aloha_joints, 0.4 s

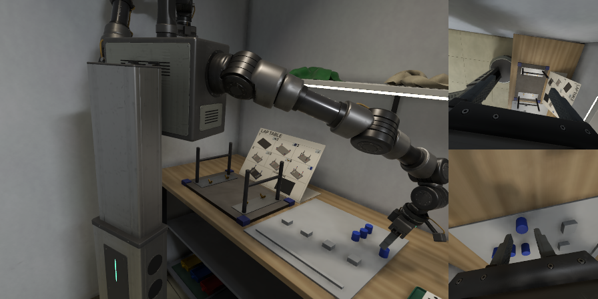R joints 45 67 -81 32 -62 37 -14, 335 -708 63, 12 32 -94, -94 34 0, 44. L joints 159 21 -134 97 -78 59 30, 450 260 644, 0 0 -100, 90 -44 0, 110. Torso joints 877. Base. Camera -601 -594 573, 83 47 -29, 51 -86 6
[2.773, 0.374, -2.342, 1.694, -1.354, 1.038, 0.528, 1.00, 0.784, 1.174, -1.414, 0.562, -1.079, 0.650, -0.238, 0.40, 0.877, 0.000, 0.000, 0.000]

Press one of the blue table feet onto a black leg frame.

[2.775, 0.376, -2.340, 1.698, -1.354, 1.038, 0.531, 1.00, 0.787, 1.059, -1.613, 0.382, -0.949, 0.836, -0.175, 0.32, 0.877, 0.000, 0.000, 0.000]
